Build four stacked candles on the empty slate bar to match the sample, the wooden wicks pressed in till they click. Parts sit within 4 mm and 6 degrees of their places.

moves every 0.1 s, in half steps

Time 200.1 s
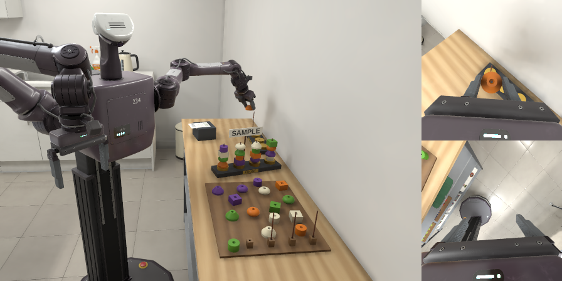C523 R424600421500600500438500422110e349525438 L561632690540582541571500430048e463571636

L498500501e504502500
Le504500500
L497498499
hold
hold
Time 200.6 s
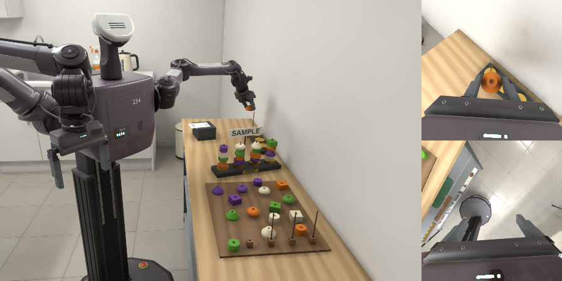C523 R424600421500600500438500422110e349525438 L561632690540582540571500429048e464571636

L506500510
L519504522
L529508532
L534512536
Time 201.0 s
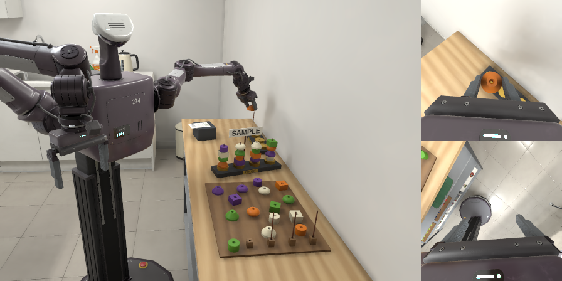C523 R424600421500600500438500422110e349525438 L565633694540582540571500429048e470571635

L525514529502498499500
L514516517
L504520507502500499500
L496526500
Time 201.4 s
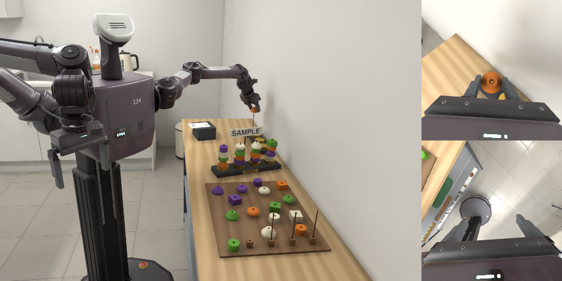C523 R424600421500600500438500422110e349526438 L570638699540582541571500430048e478573633

L495544498
L497564499
L499574498e513530499
L497576499e511532499
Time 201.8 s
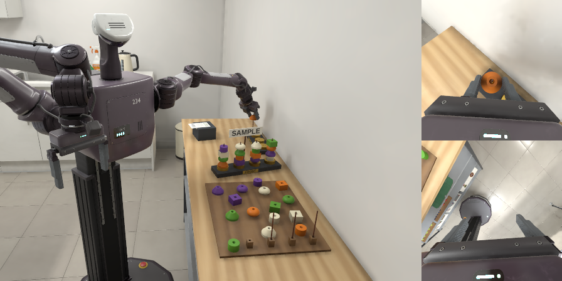C523 R424600421500600500438500422110e349525438 L570651699540582541571500430048e479578633

L497568499
L497556499
L496536497
L497520499
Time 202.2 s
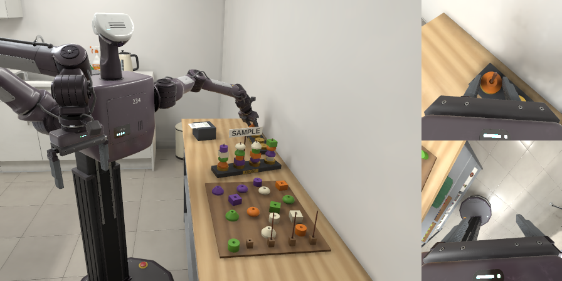C523 R424600421500600500438500422110e349525438 L570664699540582541571500430048e482582632

L497510499
hold
hold
hold
L497502499498500501514
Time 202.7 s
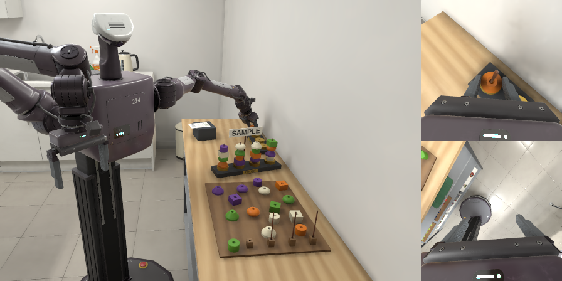C523 R424600420500600500438500422110e349525438 L570665699541582541571500430048e482583632

hold
hold
hold
hold
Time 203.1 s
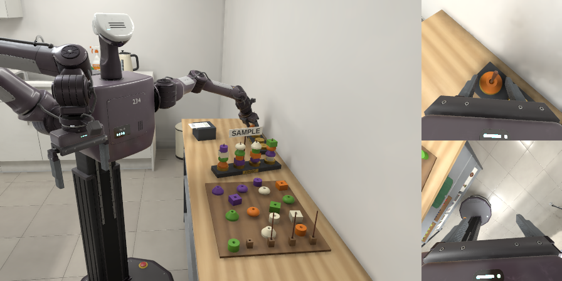C523 R424600421500600500438500422110e349525438 L570666699540582541571500430062e483583632

hold
L494486497
L492470493
L487448484
